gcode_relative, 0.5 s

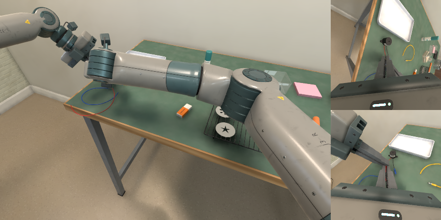R 659 342 37, 68 37 -63, 29 -93 -23, 4. L 690 360 30, 22 -58 -78, 24 -74 62, 4. Camera 136 21 426, 70 15 -69, 21 -98 0

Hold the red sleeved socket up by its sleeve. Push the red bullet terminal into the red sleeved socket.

T1 G91 G1 X-3.3 Y-0.6 Z-0.7 A0.0 B0.0 C0.0 S0.0
T2 G91 G1 X2.2 Y1.3 Z0.7 A0.5 B0.1 C0.0 S0.3
